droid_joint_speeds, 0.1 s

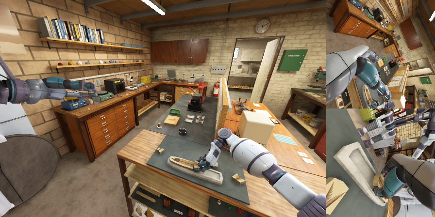R joints 62 33 -53 66 110 -97 -150, 705 -146 69, 19 62 -76, -95 30 0, 31, tips 22 23 153, 22 92 155, 9 55 79. L joints 30 58 23 136 71 -78 120, 532 336 592, 56 -82 -14, -75 -57 35, 119, tips 21 14 152, 30 -130 154, 6 -130 154. Torso joints 563. Camera 127 11 700, 91 11 -39, 12 -99 0

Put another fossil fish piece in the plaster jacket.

[-0.03, -0.03, 0.00, -0.05, -0.03, 0.02, -0.06, 0.87, 0.000, 0.000, 0.000, 0.000, 0.000, 0.000, 0.000, 0.000, 0.000, 0.00, 0.00, 0.00, 0.00, 0.00, 0.00, 0.00, 0.00, 0.000, 0.000, 0.000, 0.000, 0.000, 0.000, 0.000, 0.000, 0.000, 0.000]
